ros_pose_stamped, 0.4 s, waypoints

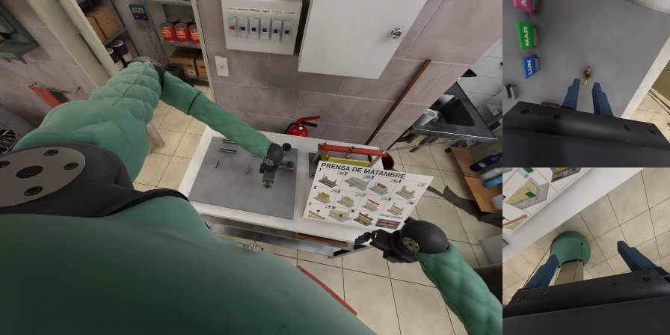R 411 -305 162, 0 0 -100, 0 -100 0, 110. L 527 161 82, 0 0 -100, -96 -29 0, 24. Base. Head 29 57. Camera 121 32 855, 47 26 -84, 48 -88 0
right_pose: {position: {x: 0.4113, y: -0.3046, z: 0.1618}, orientation: {x: 1.000, y: 0.000, z: -0.001, w: 0.000}}
right_gripper: {position: 0.1100}
left_pose: {position: {x: 0.5272, y: 0.1611, z: 0.0820}, orientation: {x: -0.803, y: 0.596, z: 0.001, w: 0.001}}
left_gripper: {position: 0.0245}
base: {forward: 0.0000, left: 0.0000, turn_left: 0.000}
head: {pan: 0.499, tilt: 1.001}

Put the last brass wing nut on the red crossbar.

right_pose: {position: {x: 0.4114, y: -0.3048, z: 0.1616}, orientation: {x: 1.000, y: 0.000, z: -0.001, w: 0.001}}
left_pose: {position: {x: 0.5241, y: 0.1603, z: 0.0766}, orientation: {x: -0.805, y: 0.594, z: 0.002, w: 0.001}}
base: {forward: 0.0000, left: -0.0001, turn_left: 0.000}
